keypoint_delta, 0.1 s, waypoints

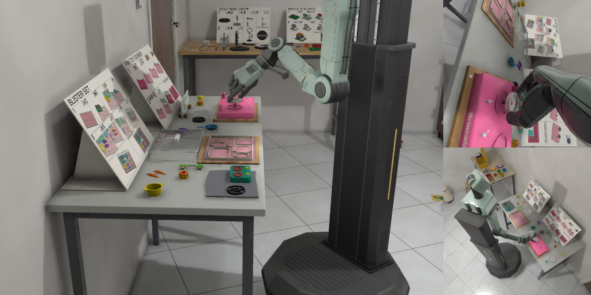R 51 516 1987, -45 80 40, -66 0 -75, 32, tips 20 21 149, 19 89 150, 8 54 76, -14 52 67. Base. Camera 601, 0 35 94, 100 1 0

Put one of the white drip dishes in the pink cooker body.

R499521500487500482517500518t500511499i501490499m500498501r500500500 B500500500
